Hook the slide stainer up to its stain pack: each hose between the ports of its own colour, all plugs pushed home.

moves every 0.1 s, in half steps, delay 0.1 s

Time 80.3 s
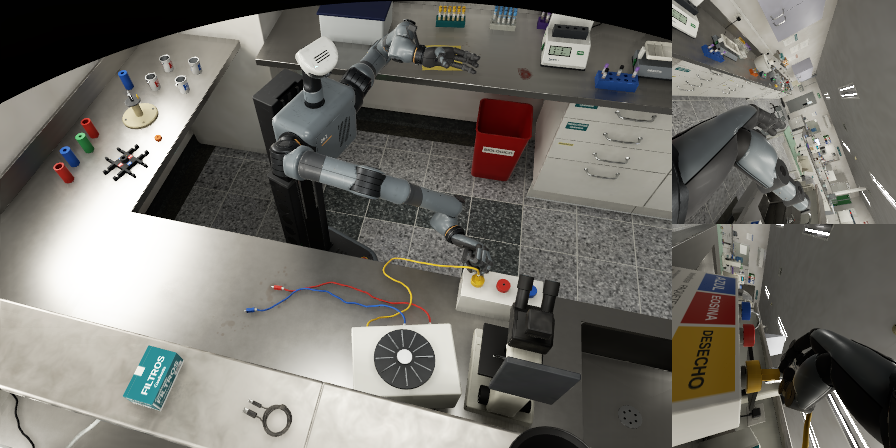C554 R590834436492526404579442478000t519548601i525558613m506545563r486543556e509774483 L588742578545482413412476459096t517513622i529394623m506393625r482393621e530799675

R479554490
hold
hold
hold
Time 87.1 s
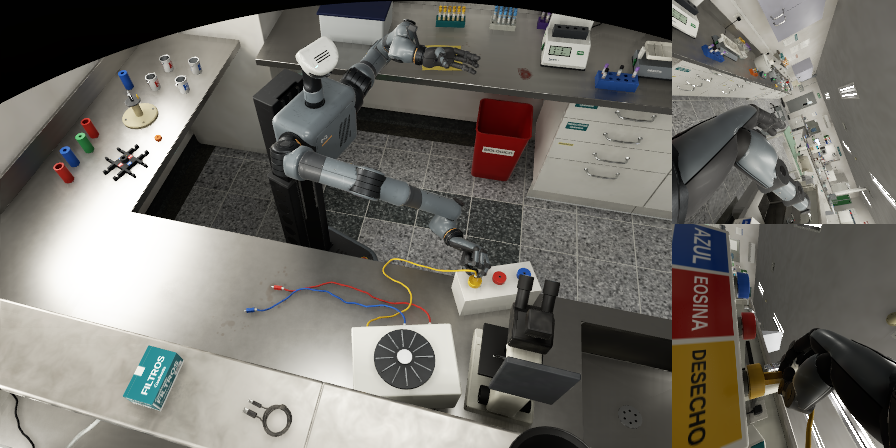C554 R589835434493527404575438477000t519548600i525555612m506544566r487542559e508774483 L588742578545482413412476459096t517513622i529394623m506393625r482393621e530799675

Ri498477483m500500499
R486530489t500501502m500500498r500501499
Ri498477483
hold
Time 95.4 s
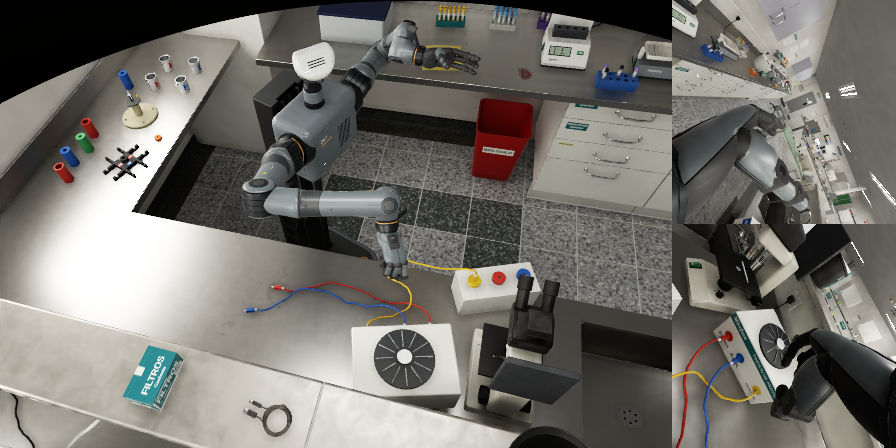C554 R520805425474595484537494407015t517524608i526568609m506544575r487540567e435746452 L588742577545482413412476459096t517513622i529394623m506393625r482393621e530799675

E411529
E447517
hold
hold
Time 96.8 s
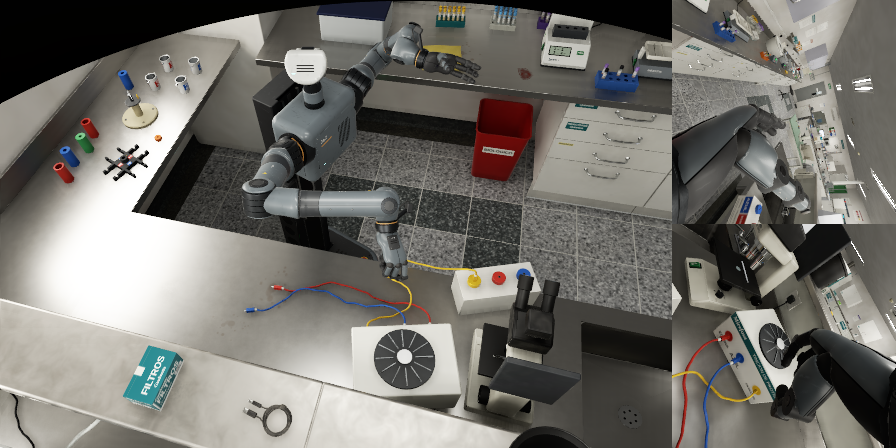C554 R520805425474595484537494407015t517524608i526568609m506544575r487540567e435746452 L590750575542478412417451473096t517513622i529394623m506393625r482393621e528803674

L509590475444524576500e477548492
L505596473435526589500e471554489
L501596472426524600500e468560485
L497592472421520609500e466562479
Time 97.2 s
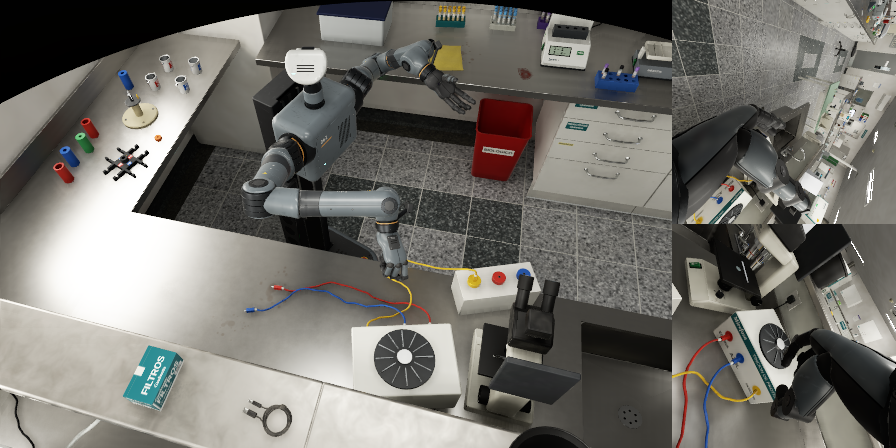C554 R520805425474595484537494407015t517524608i526568609m506544575r487540567e435746452 L591767570543465417454412513096t517513622i529394623m506393625r482393621e524812673

L495588472418518615500e461562476
L495580472418514617500e461560472
L495576472422512617500e461556470
L495572474429510612500e460550468
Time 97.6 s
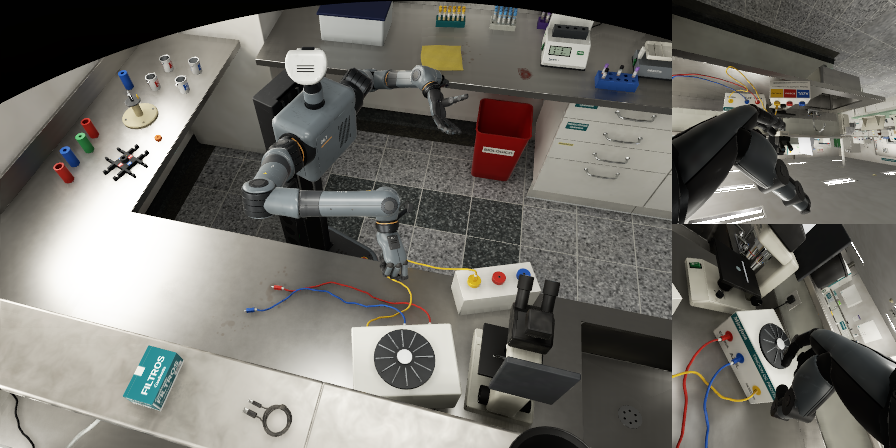C554 R520805425474595484537494407015t517524608i526568609m506544575r487540567e435746452 L592788563569468436540444572096t517513622i529394623m506393625r482393621e514828666

L495566474438510601500e462544468
L496560476445508590500e467536471
L496550478458506575500
L494538483468506558500
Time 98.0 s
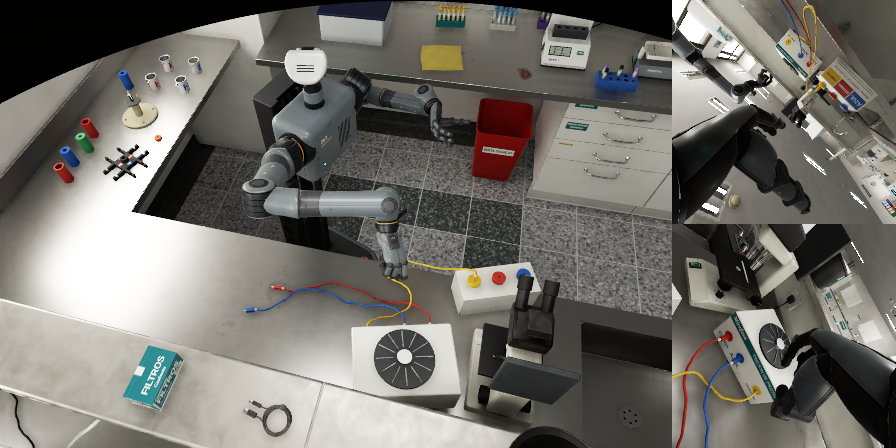C554 R520805425474595484537494407015t517524608i526568609m506544575r487540567e435746452 L591801559579491440561507579096t517513622i529394623m506393625r482393621e508835661

L495524488480504536500
L497512494492502517500
L500504498498500504500
hold
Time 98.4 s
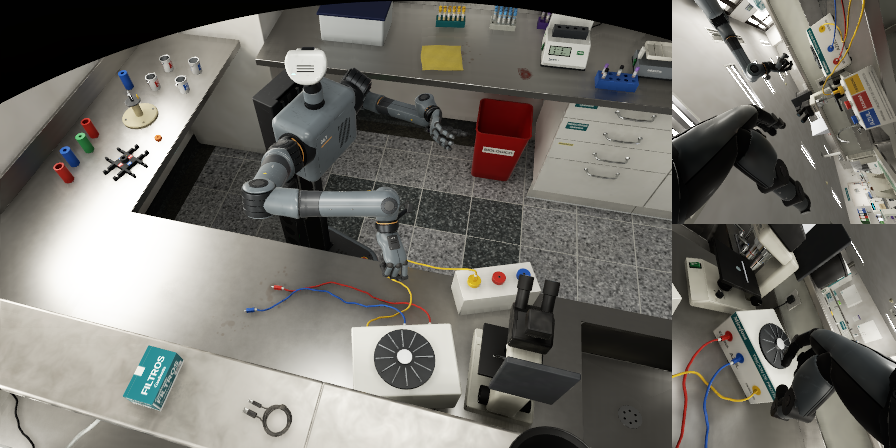C554 R520805425474595484537494407015t517524608i526568609m506544575r487540567e435746452 L590806556578502438558532575096t517513622i529394623m506393625r482393621e505838658

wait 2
B500500498
B500500493
B500500484
B500500475
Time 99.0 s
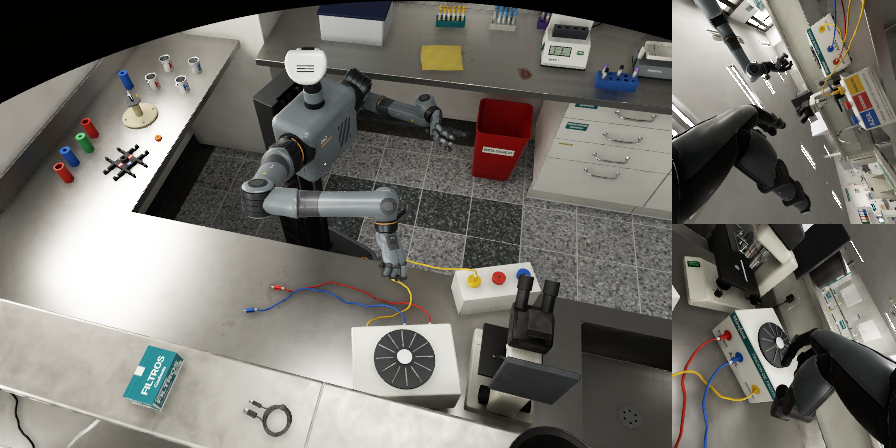C554 R519805424474595484536494407015t517524608i526568609m506544575r487540567e434746452 L590806555578502437559531574096t517513622i529394623m506393625r482393621e506838657

R498500498 B500500467
R495500497 B500500461
B500500454
L498500498 B500500447
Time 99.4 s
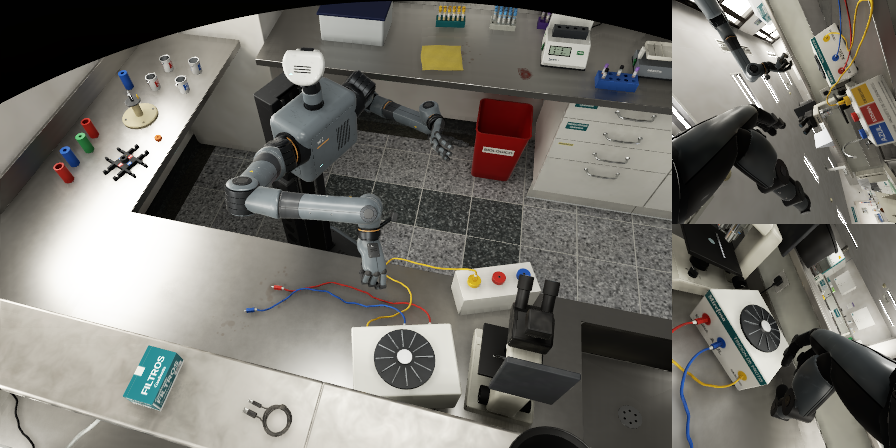C554 R503805418472595487527494404015t517524608i526568609m506544575r487540567e423746455 L588806541571502430566531568096t517513622i529394623m506393625r482393621e513838653

B500500441
R498500501499502498500 B500500435
L499498498 B500500431
B500500426
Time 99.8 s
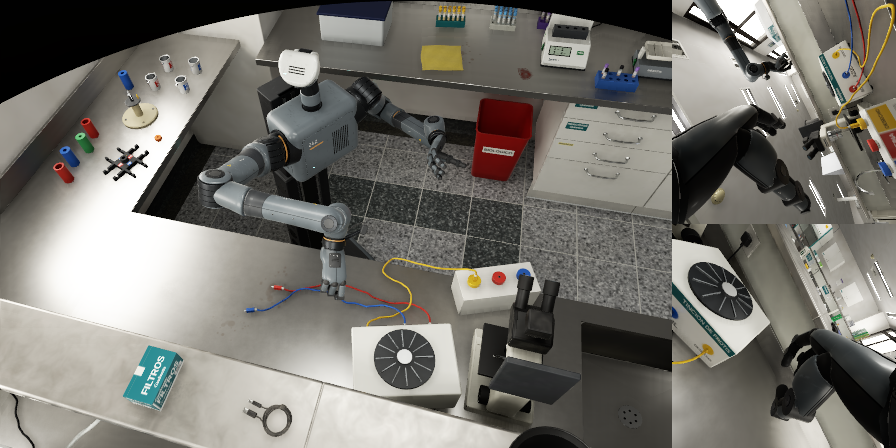C554 R474805413471595492508494401015t517524608i526568609m506544575r487540567e403746463 L580806518557502418578531555096t517513622i529394623m506393625r482393621e526838642

B500500422
B500500420
B500500417
B500500416
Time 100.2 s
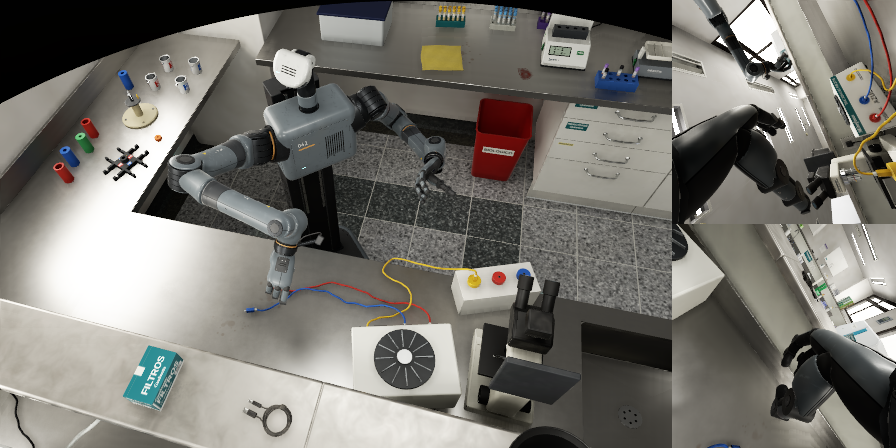C554 R436805413470595499485494401015t517524608i526568609m506544575r487540567e379746478 L564806491537502407588531535096t517513622i529394623m506393625r482393621e540838624

R498500501 B500500415
B500500415
B500500416
B500500419
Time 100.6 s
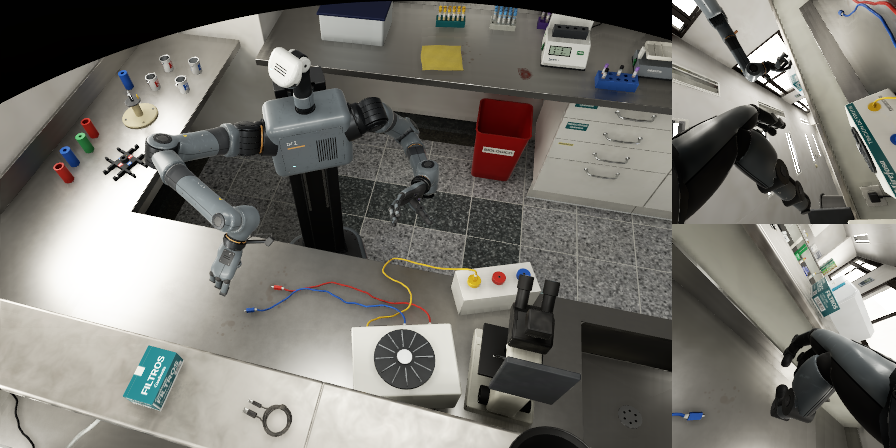C554 R392805426471595507457494410015t517524608i526568609m506544575r487540567e353746507 L536806465509502400595531509096t517513622i529394623m506393625r482393621e552838596

B500500422
B500500425
B500500428
B500500434
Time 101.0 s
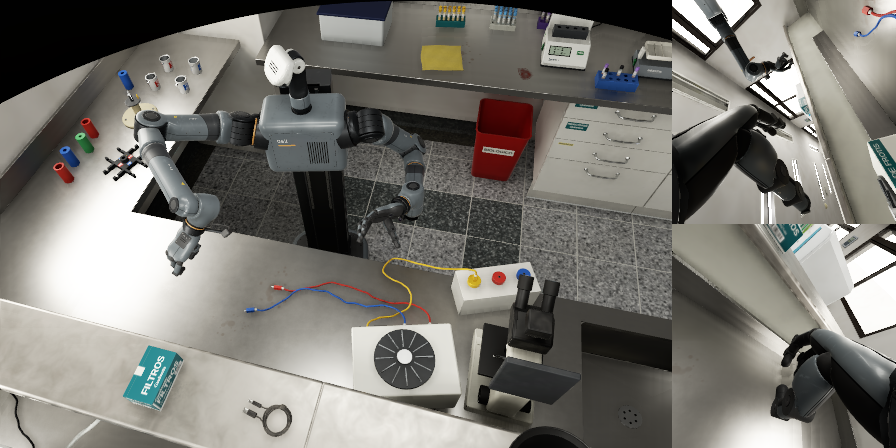C554 R364805442473595513440494420015t517524608i526568609m506544575r487540567e343746526 L513806451489502401595531490096t517513622i529394623m506393625r482393621e554838579

B500500439
R503498499 L502500501 B500500446
B500500452
B500500459
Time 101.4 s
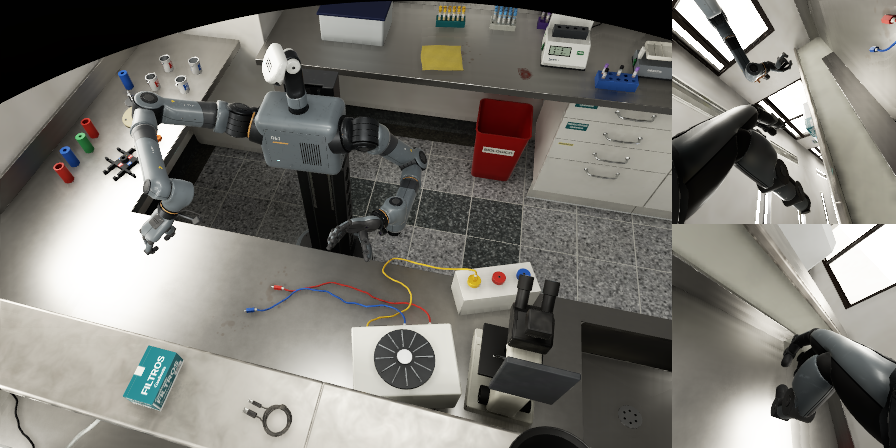C554 R340805463476595518426494433015t517524608i526568609m506544575r487540567e336746553 L488806443470502405591531472096t517513622i529394623m506393625r482393621e553838558

B500500466
L502500500 B500500474
R500500498 B500500481
R502500498 B500500489
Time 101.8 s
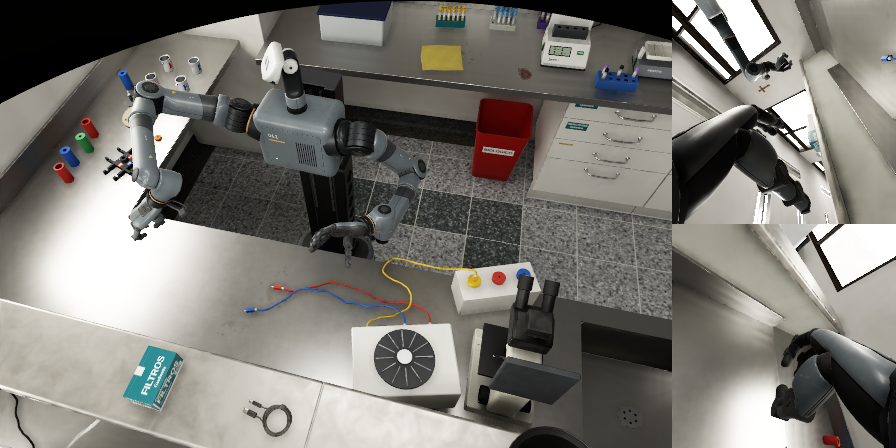C554 R332805472477595520421494439015t517524608i526568609m506544575r487540567e335746561 L478806441462502407588531465096t517513622i529394623m506393625r482393621e552838551

L504500501
R502500498
hold
hold
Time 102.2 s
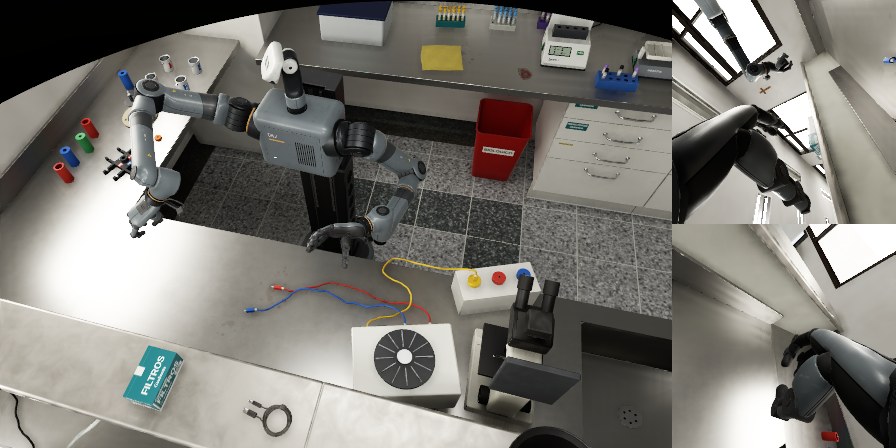C554 R331805473478595520420494440015t517524608i526568609m506544575r487540567e334746564 L476806441461502408588531464096t517513622i529394623m506393625r482393621e551838550

hold
hold
E509499
E529498
E556497
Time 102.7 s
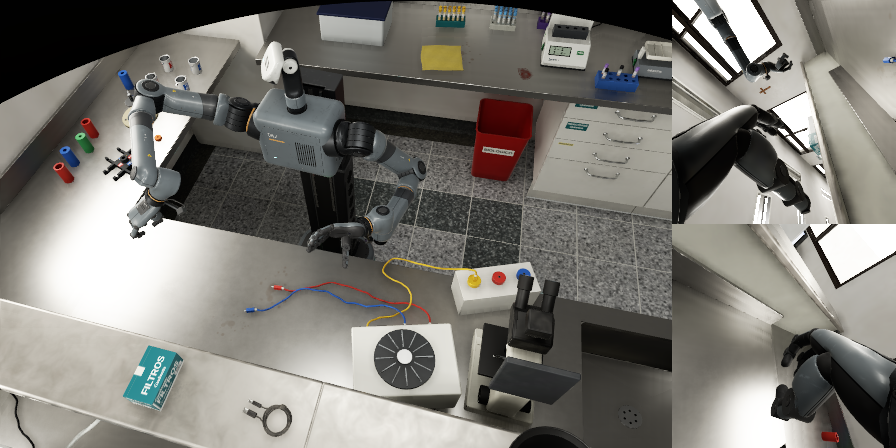C554 R331805473478595520420494440015t517524608i526568609m506544575r487540567e334746563 L477806441461502408588531464096t517513622i529394623m506393625r482393621e551838550

E586495
E613494
E637492
E654492
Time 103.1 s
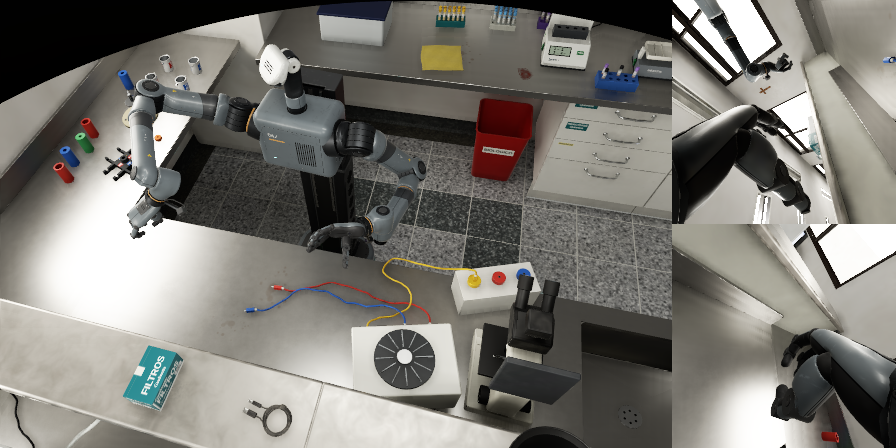C554 R331805473478595520420494440015t517524608i526568609m506544575r487540567e334746563 L477806441461502408588531464096t517513622i529394623m506393625r482393621e551838550

E665491
E669491
E666491
E655491
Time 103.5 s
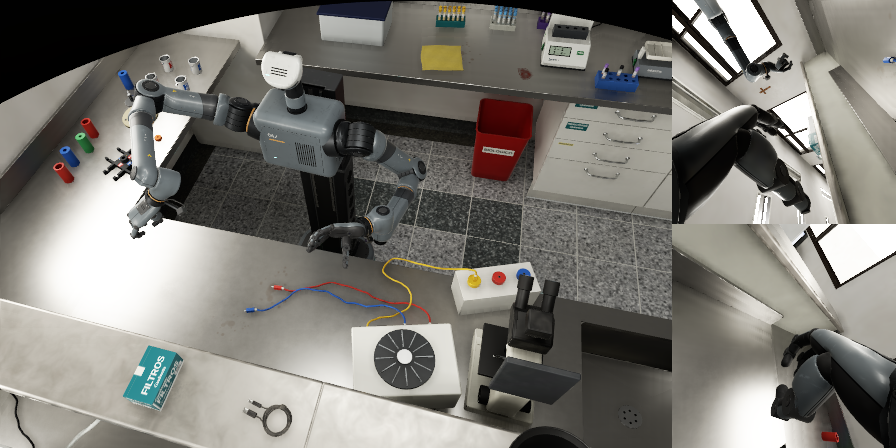C554 R331805473478595520420494440015t517524608i526568609m506544575r487540567e334746563 L477806441461502408588531464096t517513622i529394623m506393625r482393621e551838550

E638492
E615493
E588495
E556497
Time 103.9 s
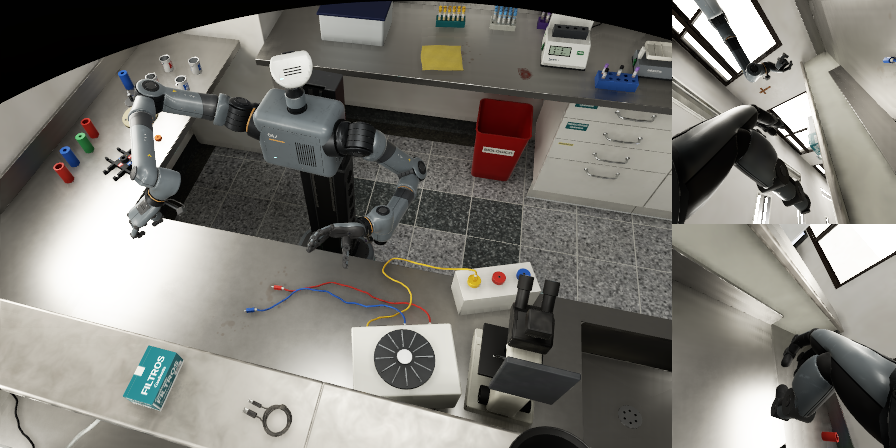C554 R331805473478595520420494440015t517524608i526568609m506544575r487540567e334746563 L477806441461502408588531464096t517513622i529394623m506393625r482393621e551838550

hold
hold
hold
hold
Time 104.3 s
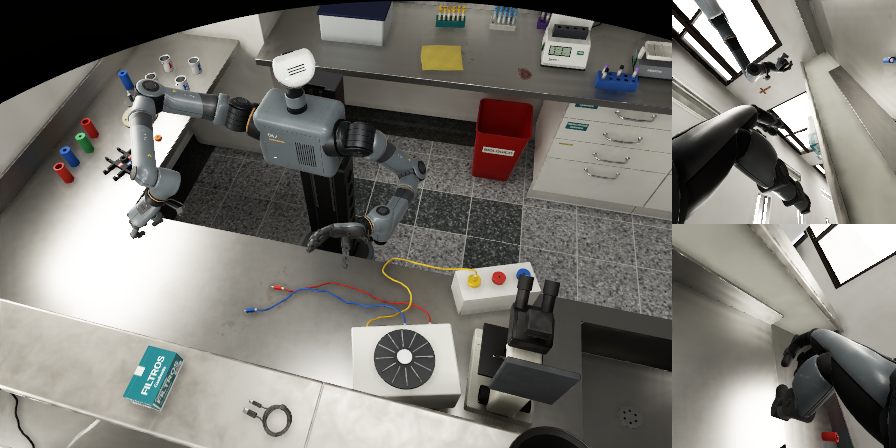C554 R331805473478595520420494440015t517524608i526568609m506544575r487540567e334746563 L477806441461502408588531464096t517513622i529394623m506393625r482393621e551838550

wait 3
Lm500502500
Lm500519499r501511502
Lm500544486r504542495
Li500501500m500556464r505564468
Lm500544457r504554450
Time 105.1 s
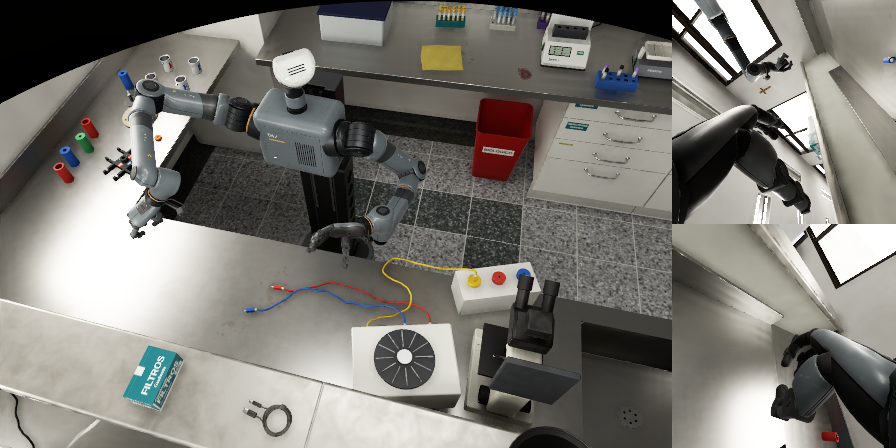C554 R331805473478595520420494440015t517524608i526568609m506544575r487540567e334746563 L477806441461502408588531464093t517513622i529394623m506413623r483407623e551838550

Lm500521467r501527455
hold
Lm500502493r500501492
Li500501501m500500495r500499494
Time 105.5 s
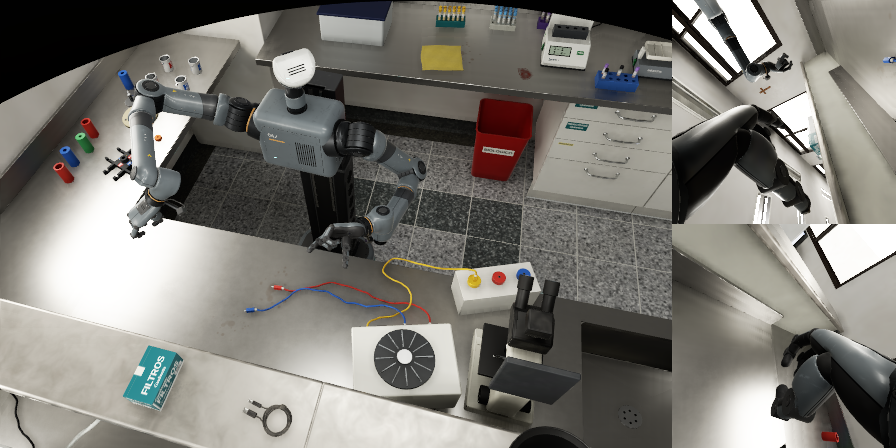C554 R331805473478595520420494440015t517524608i526568609m506544575r487540567e334746563 L477806441461502408588531464071t517513622i529395624m506456580r487461572e551838550

L487504505505500504500t500494502i499511502r500499496
L466510511510502511500t500489502i498517500
L453522512519502517500t500488502i499514499
L449534510524500520500t500489500i499510493
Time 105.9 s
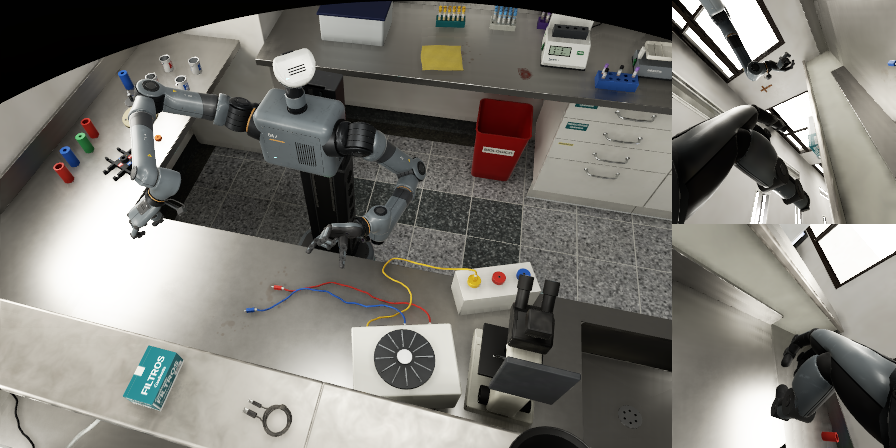C554 R331805473477595520420494440015t517524608i526568609m506544575r487540567e334746563 L472808442460504408586538465056t517506624i528409625m506456575r487460567e549840550

L452540509529500519500t500490495i499510487
L455542508533498519500t500491491i499511486
L460542506534496517500t500489485i499510490
L463540505535494516500t500489487i499510496
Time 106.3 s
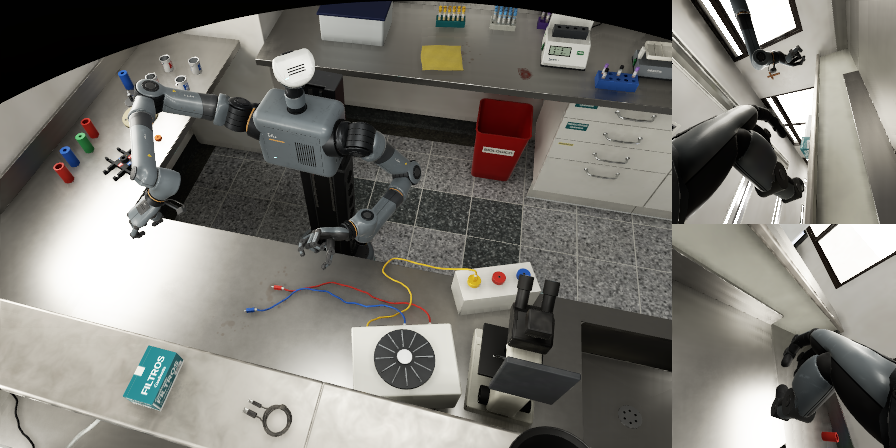C554 R331805473478595520420494440015t517524608i526568609m506544575r487540567e334746563 L463816444460517410580555475038t517493620i527421613m506456575r487460567e547841550

L465538504534494511500t500489492i499506499
L468536503534494511500t500490497i500505500
L471534502534492511500t500496499i499505499r500500499
L471532502534490511500t501488496i499515494m500500498r500500497
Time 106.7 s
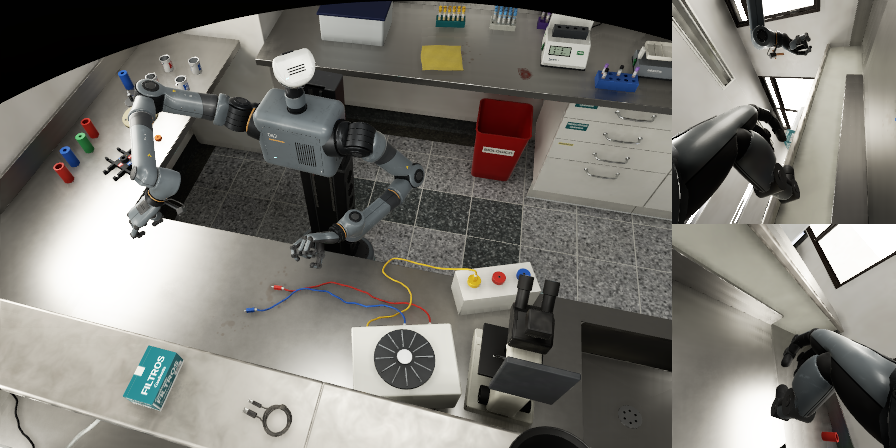C554 R331805473478595520420494440015t517524608i526568609m506544575r487540567e334746563 L455825445461536415574567494021t517481608i526430609m506456575r487460567e550840546

L472530503535490509500t500499500i500501500m500500501r500499500
L474530504535490509500t500499500m500500501r500500501
L477530503535488509500
L477530503533488508500
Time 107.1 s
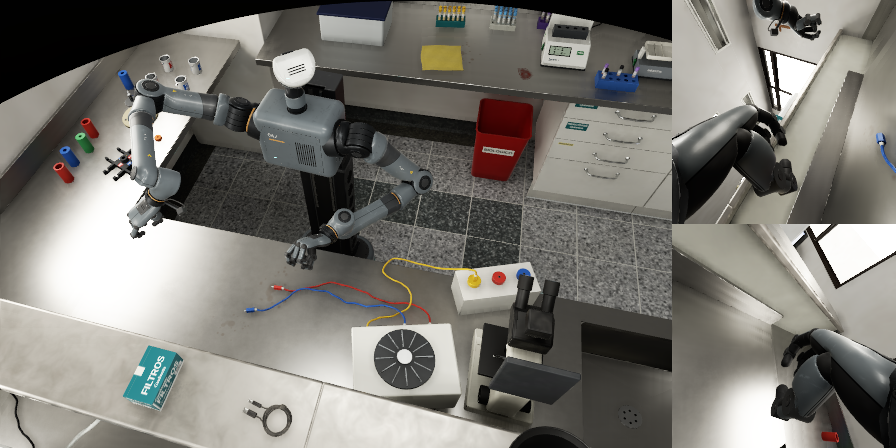C554 R331805473478595520420494440015t517524608i526568609m506544575r487540567e334746563 L449832445464554424568571518013t517475607i526435608m506456575r487460566e555835535

L477530503534488507500
L479528502534488507500i500499500
L479526502533486508500
L479526502533486508500e479512469
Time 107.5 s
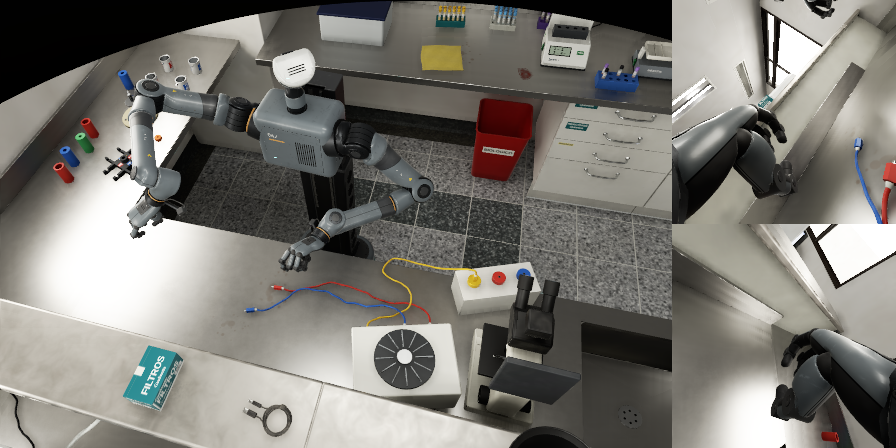C554 R331805473478595520420494440015t517524608i526568609m506544575r487540567e334746563 L444840446466570437561567542015t517476607i526432609m506456575r487460567e554835525

L479526502534486507500
L482526501534486507500
L482526501533484508500
L484528502533484508500
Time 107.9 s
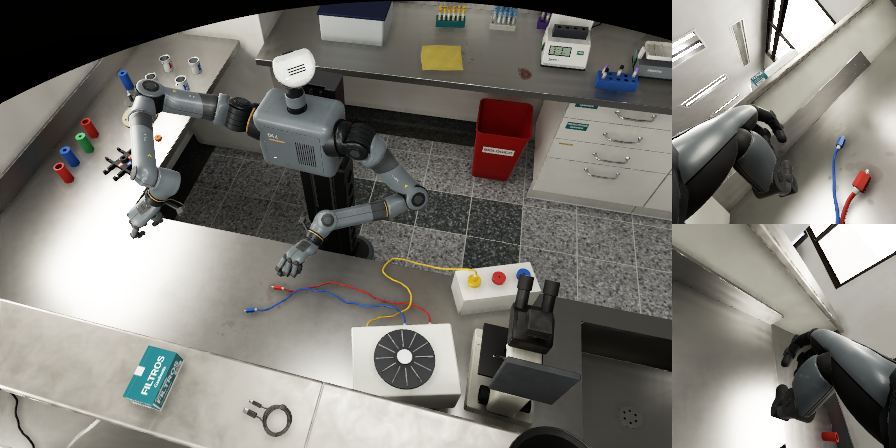C554 R331805473478595520420494440015t517524608i526568609m506544575r487540567e334746563 L439846447468582453552557564015t517476607i526432609m506456575r487460567e549838520

L484526502532484508500
L483526503532484508500
L485528504533484508500
L486528502533484508500
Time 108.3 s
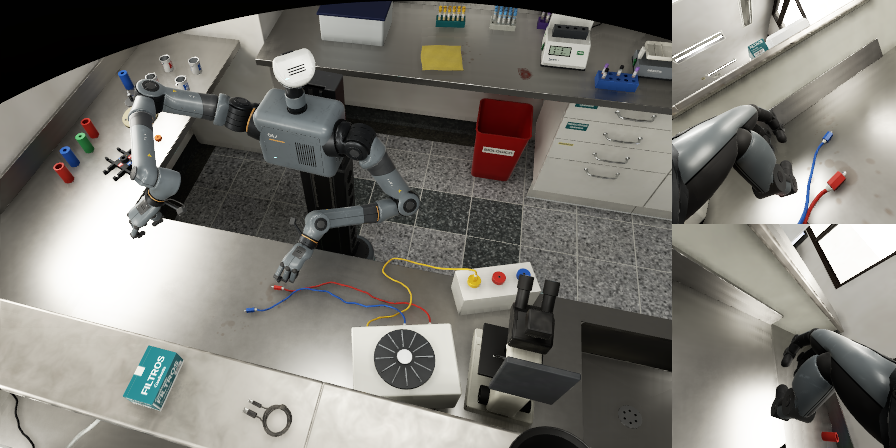C554 R331805473478595520420494440015t517524608i526568609m506544575r487540567e334746563 L436852448467590470539542582015t517476607i526432609m506456575r487460567e541843518

L486528502532484508500
L488528503532482508500
L489530504532482508500e470514499
L489530506532482508500e471512500
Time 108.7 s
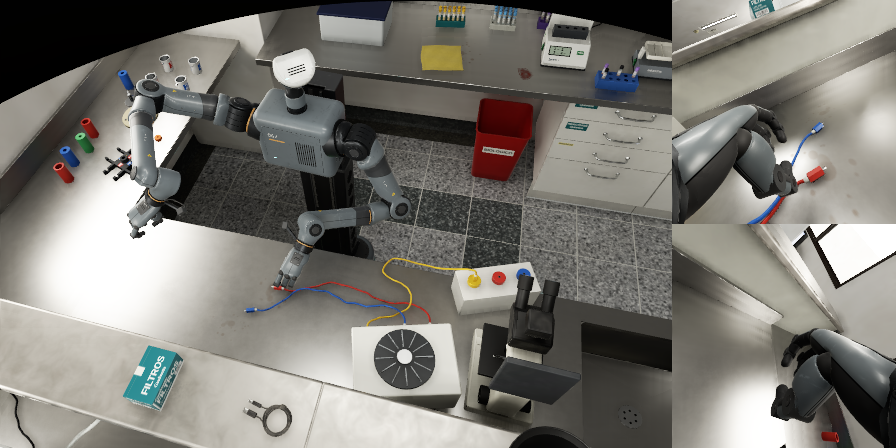C554 R331805473478595520420494440015t517524608i526568609m506544575r487540567e334746563 L433859450463592489526522594015t517476607i526432609m506456575r487460567e534848518

L490532507530482507500
L491532509527484508500
L497532512522488505500
L502530516515492505500
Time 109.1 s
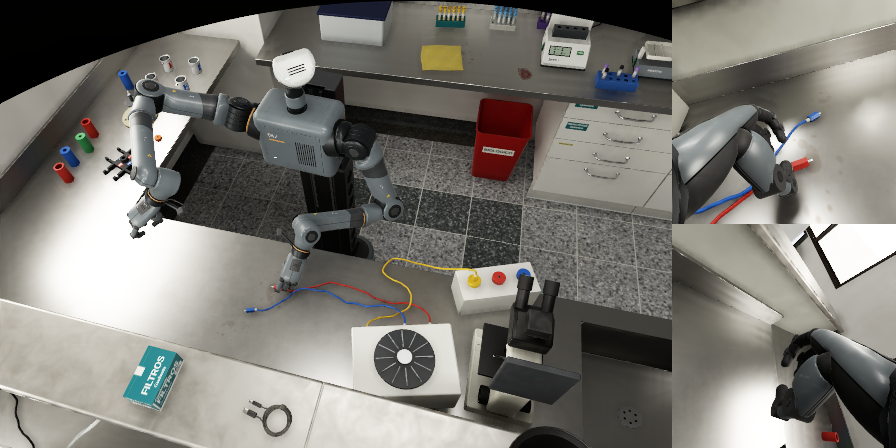C554 R331805473478595520420494440015t517524608i526568609m506544575r487540567e334746563 L430866452458591505513501599015t517476607i526432609m506456575r487460567e528850519

L501520512508494501500
L502508505
L499502502500500500500
hold
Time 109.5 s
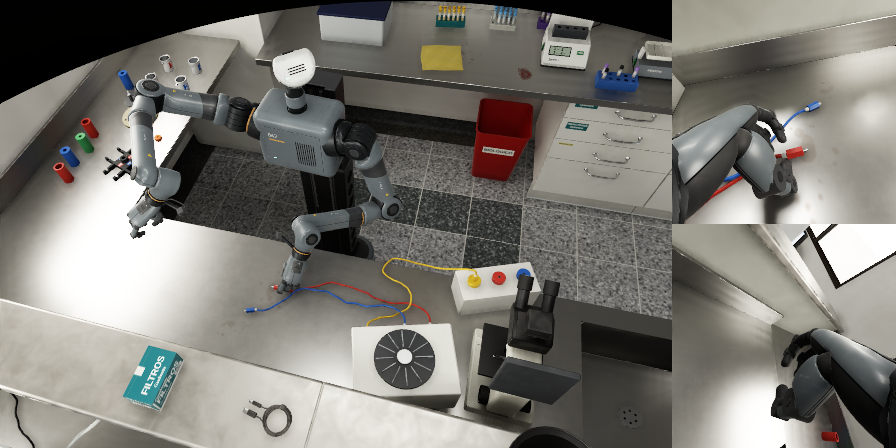C554 R331805473478595520420494440015t517524608i526568609m506544575r487540567e334746563 L430870454457590509508494599015t517476607i526432609m506456575r487460567e527851522

L500500500
L498508495
L492524488
L491532487
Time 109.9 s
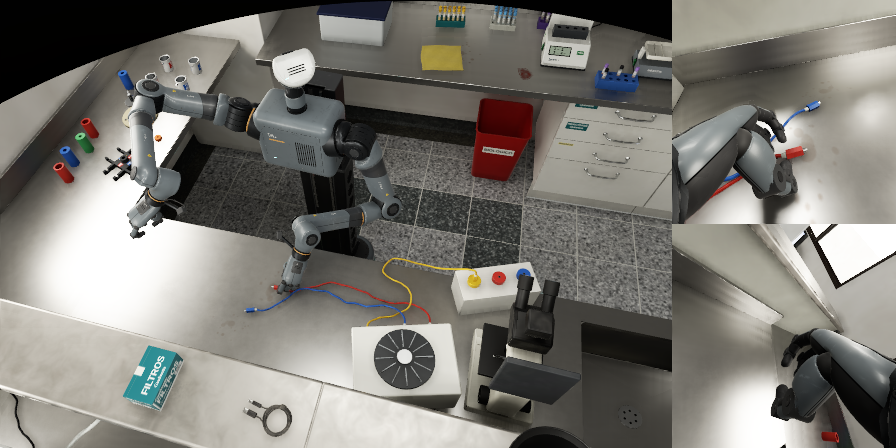C554 R331805473478595520420494440015t517524608i526568609m506544575r487540567e334746563 L430871454456589509509494599015t517476607i526432609m506456575r487460567e527851522

L493530492
L495526496
L499524497
L500516500
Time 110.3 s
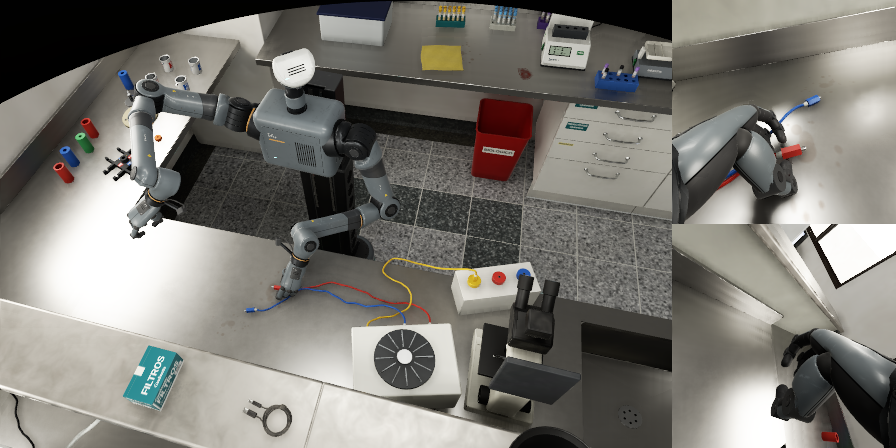C554 R331805473478595520420494440015t517524608i526568609m506544575r487540567e334746563 L428877452456589510509494599015t517476607i526432609m506456575r487460567e525852522

L502512501501500498500
Lr500499500
hold
hold
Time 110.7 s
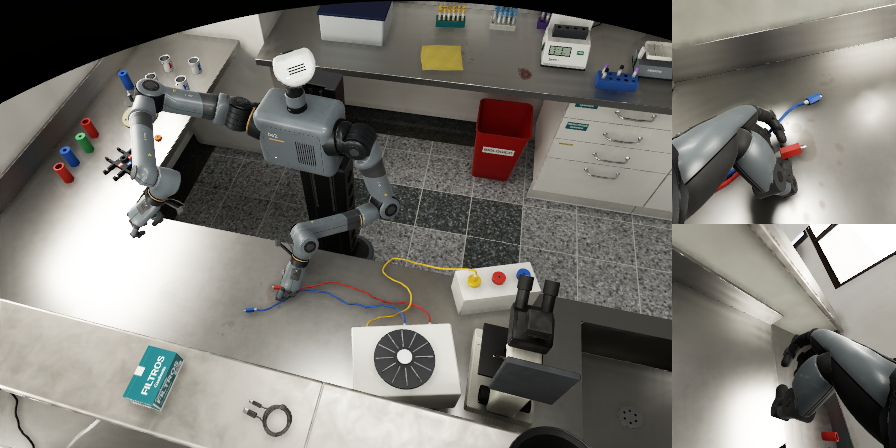C554 R331805474478595520420494440015t517524608i526568609m506544575r487540567e334746563 L428878452457590508509495599015t517476607i526432609m506456575r487460566e525852522

L502508501
L502506501
L502504501t500496500i500505500
hold
Lt500496500
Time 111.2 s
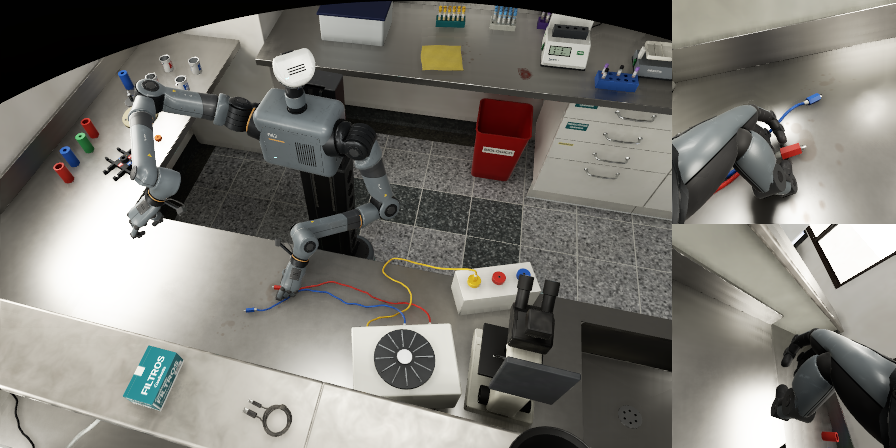C554 R331805473478595520420494440015t517524608i526568609m506544575r487540567e334746563 L428878452458590509509495599013t517474607i526434609m506456575r487460566e525852522

Lt500497500i500505500
Li500505500
L502506501t500498500
Lt500498500i500505500
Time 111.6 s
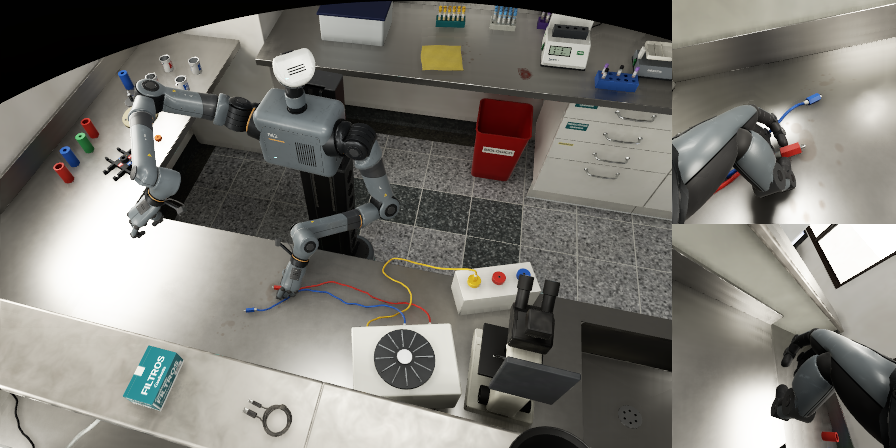C554 R331805473478595520420494440015t517524608i526568609m506544575r487540567e334746563 L428878452457590509509495599006t517471607i525440609m506456575r487460566e525852522

Lt500501500i500501500
Lt500498499i500503498m500500498r500500499
Lt501496499i500504498m500500497r500500497
hold
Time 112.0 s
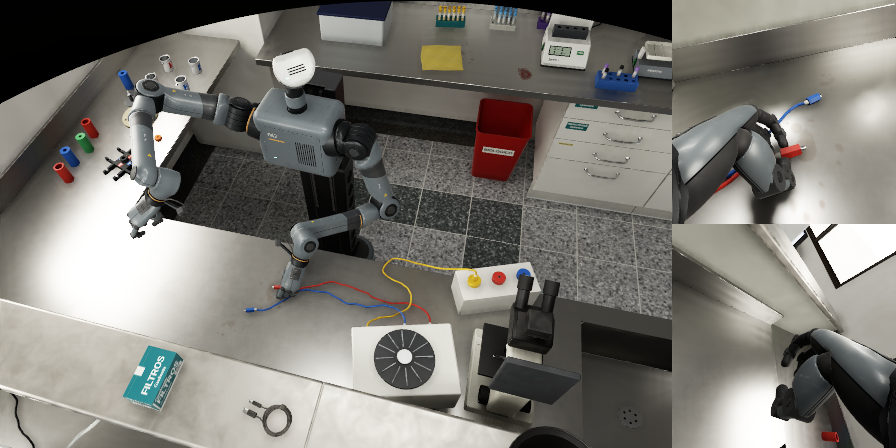C554 R331805473478595520420494440015t517524608i526568609m506544575r487540567e334746563 L428878452457590509509495599005t517470607i525442608m506456574r487459566e525852522

Lm500500497r500500497
Lt501495498i500505498m500500497r500500497
Lt500494498m500500497r500500497
Lt500493498i499506498m500500497r500500497
hold
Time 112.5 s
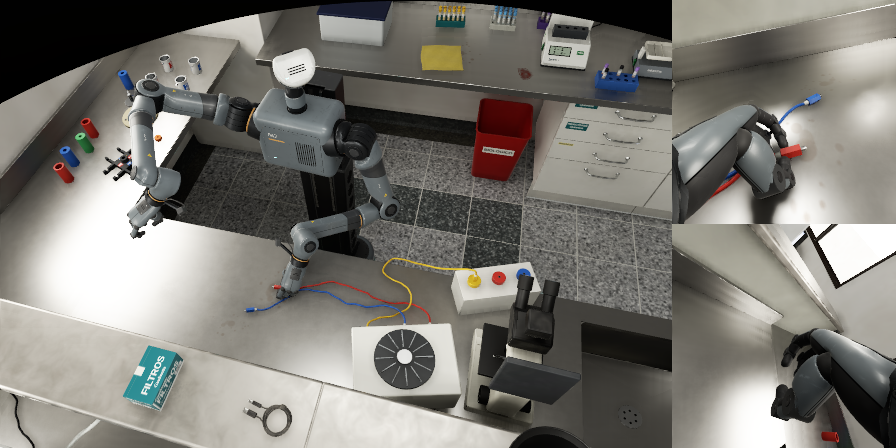C554 R331805473478595520420494440015t517524608i526568609m506544575r487540567e334746563 L428878452457590509509494599004t517470607i525442609m506456570r487459562e525852522

L502504501t501492497i499507496m500500497r500500497
L502496501t501491497i499508496r500499498
L502488501i499509496
L500480500t502491496r500499500
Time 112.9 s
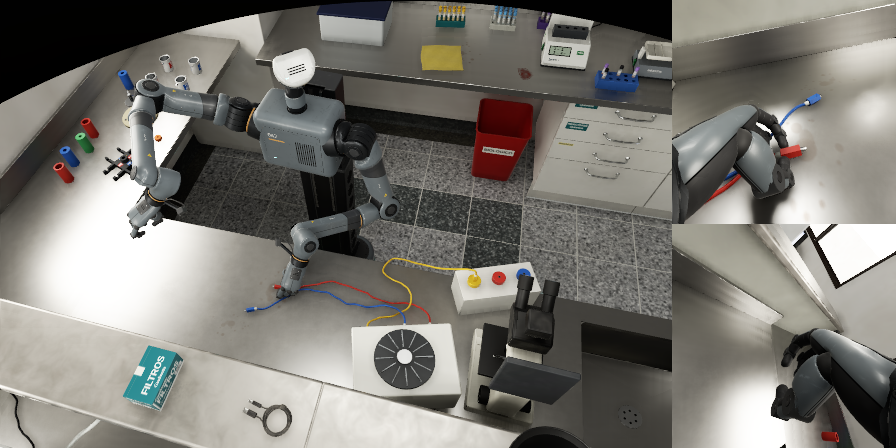C554 R331805473478595520420494440015t517524608i526568609m506544575r487540567e334746563 L428878452457590509509494599003t517469607i525443609m506456567r487459559e525852522

L500474500t502490496i499510495e503496488
L500470500i499509495m500499499r500500499
L500472500t502492497i499508496m500499498r500499498
L500482500
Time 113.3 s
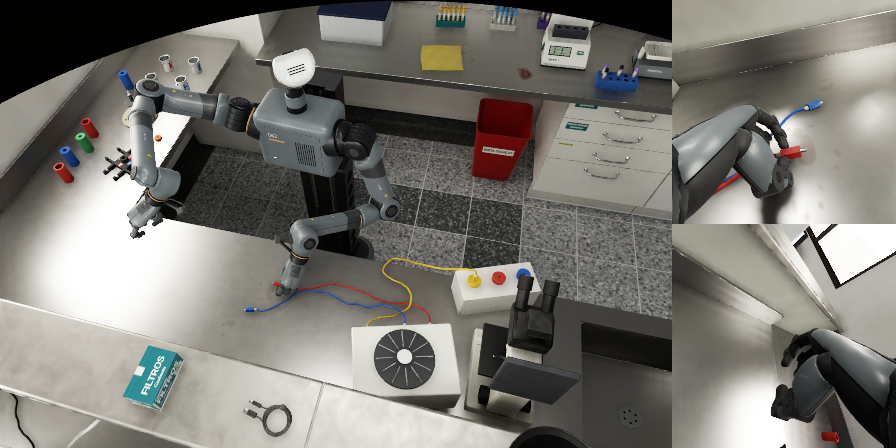C554 R331805473478595520420494440015t517524608i526568609m506544575r487540567e334746563 L428872452457590509509494599002t516469607i525444609m506456566r487458559e525851520

Lm500500498
Lr500500499
hold
L507496499500502500500
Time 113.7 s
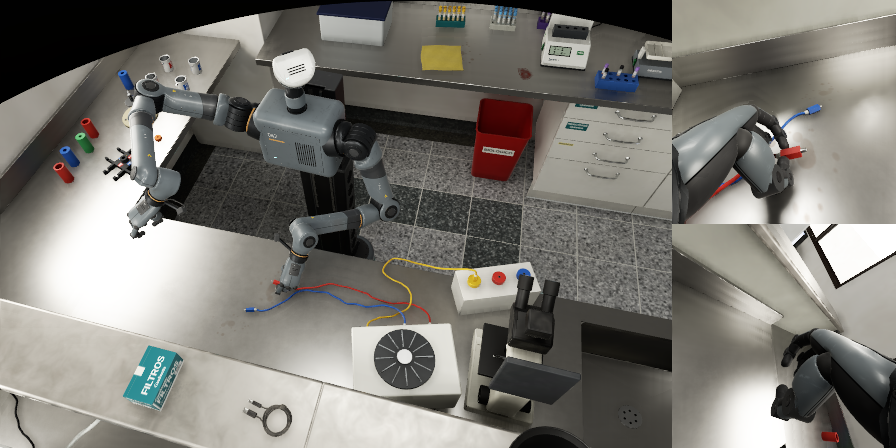C554 R331805473478595520420494440015t517524608i526568609m506544575r487540567e334746563 L428870452457590509509494599003t516469608i525444610m506455564r486457557e525851520

L526480490501508494500
L549464483499516487500
L570454481497522481500t502491496i499508495
L581452481496526479500
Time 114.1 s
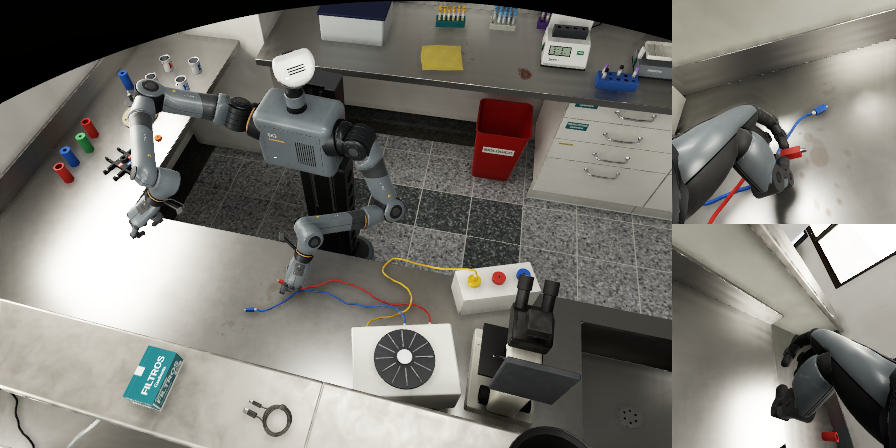C554 R330805473478595520420494440015t517524608i526568609m506544575r487540567e334746563 L436865450464592512516493598003t516469608i525444610m506455563r486457557e529849517

L584454483495530478500t502490496i499509495
L588456485495532478500i499510494
L587458486495530478500t502491496i499508495
L589458487492530479500i499509495
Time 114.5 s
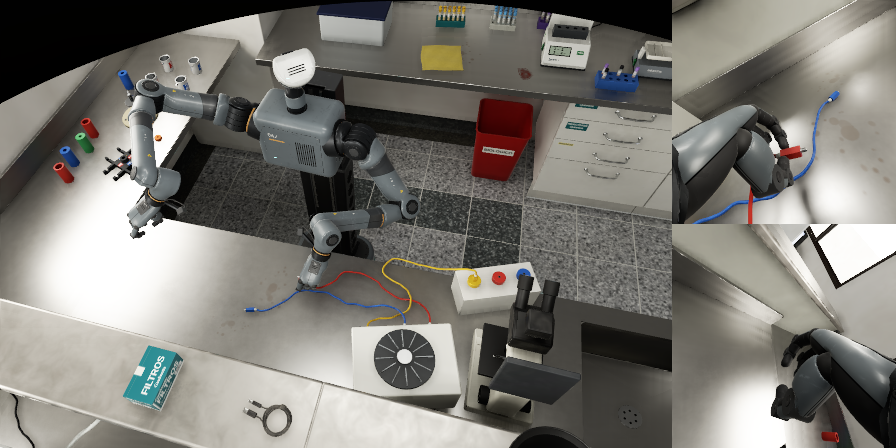C554 R331805473478595520420494440015t517524608i526568609m506544575r487540567e334746563 L458854446484598514539493592002t516469608i525444609m506455563r486457557e545838511

L592458486491532481500t503489495i499509494
L594458485490532483500t502491496i499508495
L596458486489532484500
L597460489489532486500
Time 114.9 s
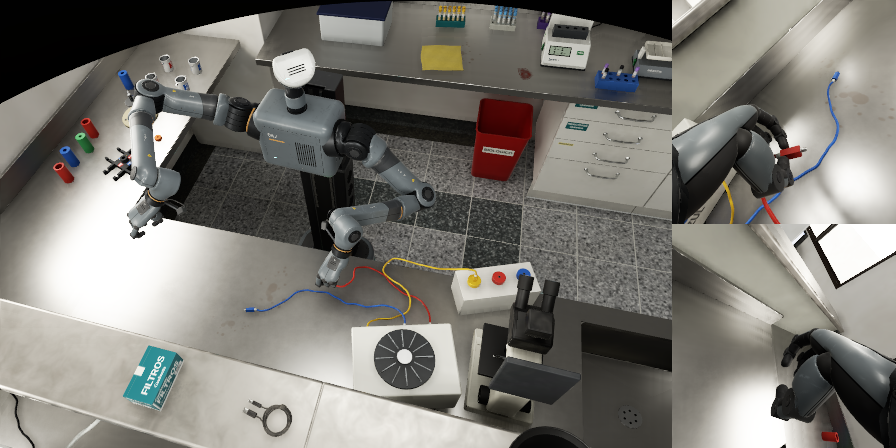C554 R331805473478595520420494440015t517524608i526568609m506544575r487540567e334746563 L476846443498600509556494582002t516469608i525444609m506455563r486457557e554830512

L597460489486532487500
L598462487486530487500
L600462488485530489500
L602464489484528491500t503489496i499509494
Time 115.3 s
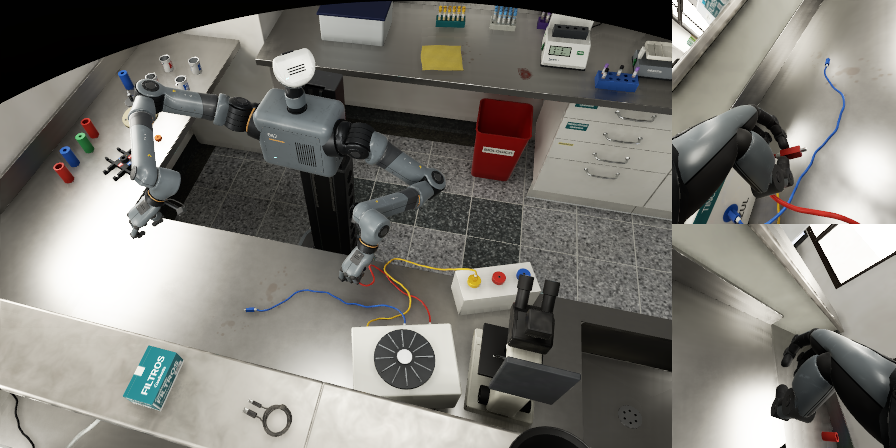C554 R331805473478595520420494440015t517524608i526568609m506544575r487540567e334746563 L498838440508600498573496568002t516469608i525444609m506455563r486457557e563822520

L603464489482528492500t503488495i499511493
L603466489481528494500t503486494i499513492
L603466489480526495500t503484493i499514491
L603468489477524496500t504483491i499515489
